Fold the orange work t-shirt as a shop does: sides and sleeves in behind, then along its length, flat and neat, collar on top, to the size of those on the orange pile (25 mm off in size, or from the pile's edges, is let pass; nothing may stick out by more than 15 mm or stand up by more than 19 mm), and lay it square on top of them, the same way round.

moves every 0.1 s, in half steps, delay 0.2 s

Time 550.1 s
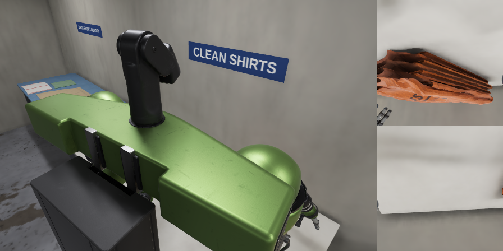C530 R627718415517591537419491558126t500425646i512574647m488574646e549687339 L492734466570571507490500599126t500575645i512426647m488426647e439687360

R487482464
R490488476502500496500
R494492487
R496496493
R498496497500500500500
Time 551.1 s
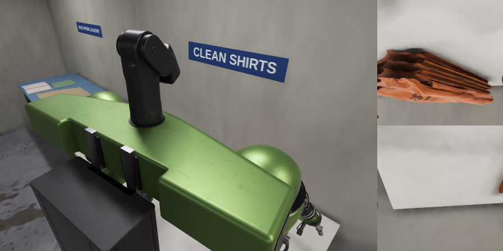C530 R624714407519590540419491558126t500425646i512574647m488574646e545688333 L492734466570571507490500599126t500575645i512426647m488426647e439687360

R499492498e500492500 L499492498e500492500
R499480498e500480500 L499480498e500480500
R499462498e500464500 L499462498e500464500
R499446498e501452502 L499448498e500452500
R499434498e502446503 L499434498e500446500
R499434498e501444502 L499434498e500444500
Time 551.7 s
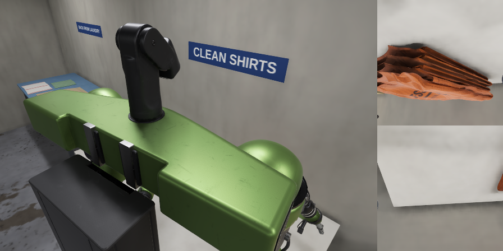C530 R624709407519590540419491558126t500425646i512574647m488574646e545684333 L492729466570571507490500599126t500575645i512426647m488426647e439682360

R499436498e501444502 L499436498e500444500
R499440498e500444500 L499440498e500444500
R499442498e500444500 L499442498e500444500
R497444499e500444500 L499444498e500444500
R497446499e500444500 L499446498e500444500
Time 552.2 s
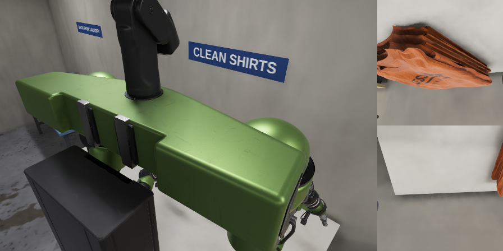C530 R624697407519590540419491558126t500425646i512574647m488574646e545672333 L492717466570571507490500599126t500575645i512426647m488426647e439671360

R497444499e500444500 L499446498e500444500
R498444497e500444500 L499444498e500444500
R498444497e500444500 L499444498e500444500
R499446498e500444500 L499446498e500444500
R499452498e499444498 L499454498e501444502
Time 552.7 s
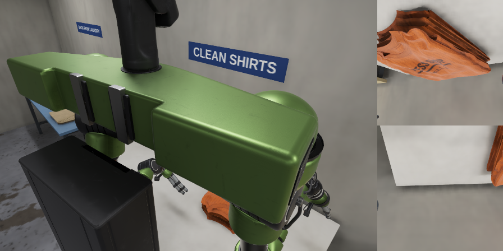C530 R624685407519590540419491558126t500425646i512574647m488574646e545661333 L492706466570571507490500599126t500575645i512426647m488426647e439659360

R499466498e499456498 L499466498e501456502
hold
hold
hold
hold
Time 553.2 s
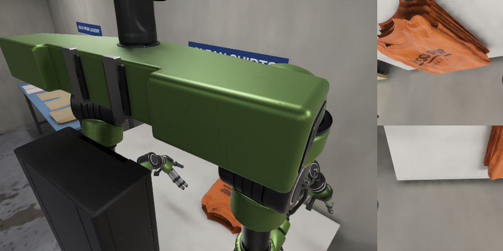C530 R624679407519590540419491558126t500425646i512574647m488574646e545653333 L492700466570571507490500599126t500575645i512426647m488426647e439652360

hold
hold
hold
hold
hold
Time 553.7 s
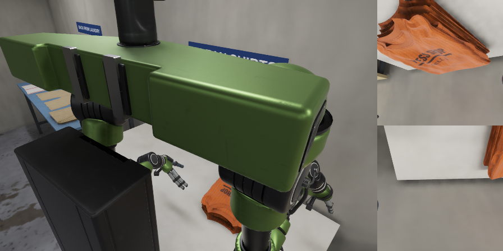C530 R624679407519590540419491558126t500425646i512574647m488574646e545653333 L492699466570571507490500599126t500575645i512426647m488426647e439652360

hold
hold
hold
hold
hold
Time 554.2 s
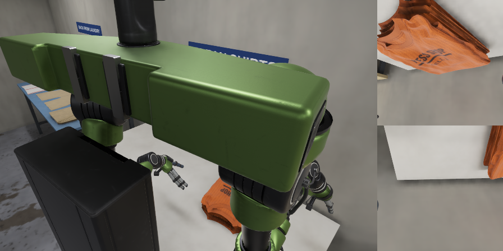C530 R624679407519590540419491558126t500425646i512574647m488574646e545653333 L492699466570571507490500599126t500575645i512426647m488426647e439652360

done
